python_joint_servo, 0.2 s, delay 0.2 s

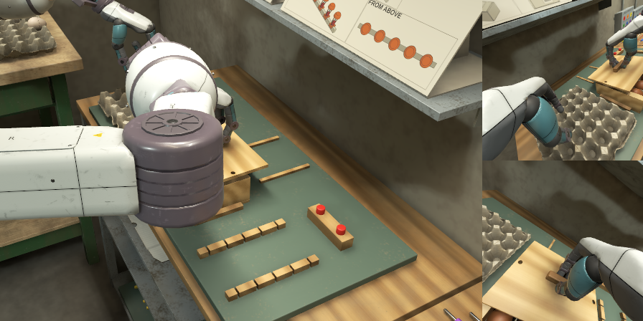R joints 120 35 -100 106 51 -75 85, 785 -45 131, 0 0 -100, 100 -10 0, 12, tips 21 40 154, 30 72 156, 6 74 155. L joints 92 62 -59 99 86 -57 7, 782 295 174, -4 -22 -98, -89 46 -7, 24, tips 21 -27 153, 22 -89 155, 8 -55 92. Torso joints 417. Base. Camera 258 -919 801, 47 66 -58, 83 -56 2
right.servo_j([2.101, 0.606, -1.744, 1.844, 0.893, -1.302, 1.480])
right.gripper.move(0.012)
right.move_thumb(0.021, 0.040, 0.154)
right.move_index(0.030, 0.072, 0.156)
right.move_middle(0.006, 0.074, 0.155)
left.servo_j([1.599, 1.081, -1.024, 1.724, 1.501, -0.992, 0.130])
left.gripper.move(0.024)
left.move_thumb(0.021, -0.027, 0.153)
left.move_index(0.022, -0.089, 0.155)
left.move_middle(0.008, -0.055, 0.092)
torso.move(0.417)
base.move(0.000, 0.000, 0.000)

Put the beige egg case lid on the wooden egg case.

right.servo_j([2.087, 0.619, -1.757, 1.944, 0.840, -1.369, 1.586])
right.gripper.move(0.000)
right.move_thumb(0.023, 0.049, 0.152)
right.move_index(0.030, 0.065, 0.153)
right.move_middle(0.006, 0.072, 0.154)
left.servo_j([1.591, 1.079, -1.027, 1.719, 1.499, -0.986, 0.127])
left.move_middle(0.008, -0.054, 0.092)
torso.move(0.421)
